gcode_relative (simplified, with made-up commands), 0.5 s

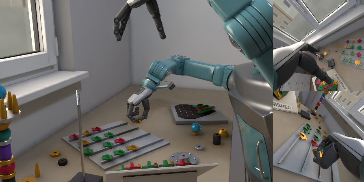R 559 -164 70, 3 8 -100, 90 43 6, 0, tips 18 36 106, 20 53 108, 7 44 66. L 561 87 415, 0 0 -100, -100 0 0, 96, tips 15 12 123, 21 -106 124, 4 -106 125. Base. Camera 618 846 464, -5 -96 -26, -100 6 -1

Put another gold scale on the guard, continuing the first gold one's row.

T1 G91 G1 X-82.8 Y-82.4 Z6.2 A0.5 B0.4 C15.1 S0.4
T1 M100 (middle) 0.0 1.0 -2.1
